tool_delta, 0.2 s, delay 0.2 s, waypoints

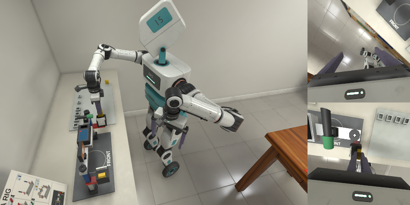R -312 745 732, -1 100 -1, -24 1 97, 15. L 89 640 456, 0 100 0, -88 0 48, 128. Base. Camera 989, 3 67 74, 100 -4 0

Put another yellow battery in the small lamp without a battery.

R500500506499501499485 L500500500 B500500500
